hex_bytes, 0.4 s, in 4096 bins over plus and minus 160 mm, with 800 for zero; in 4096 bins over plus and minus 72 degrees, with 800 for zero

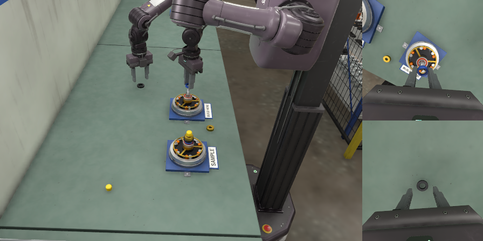R -156 714 1204, 0 100 0, 87 0 49, 52. L 62 630 1028, 0 100 0, -49 0 87, 26. Base. Camera 762, 3 62 78, 100 -5 0

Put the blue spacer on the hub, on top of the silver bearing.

80E80A8008008008008808117F4809800800800FFF800800800
